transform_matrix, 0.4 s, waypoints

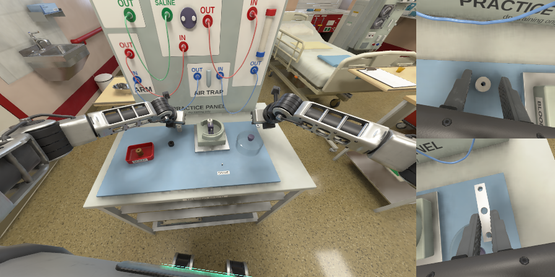R 596 -155 129, 60 12 -79, 20 -98 0, 15. L 613 212 75, 59 1 -81, 1 -100 0, 40. Base. Head 6 48. Camera 118 8 533, 66 7 -75, 11 -99 0
right matrix: 0.776 0.201 0.598 0.596 0.160 -0.980 0.122 -0.155 0.610 0.001 -0.792 0.129; gripper: 0.015
left matrix: 0.809 0.014 0.587 0.613 0.011 -1.000 0.008 0.212 0.587 0.000 -0.809 0.075; gripper: 0.040
base: 0.000 0.000 0.000
head: 0.107 0.845

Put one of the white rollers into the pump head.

right gripper: 0.000
left matrix: 0.809 0.014 0.587 0.615 0.011 -1.000 0.009 0.211 0.588 -0.001 -0.809 0.046
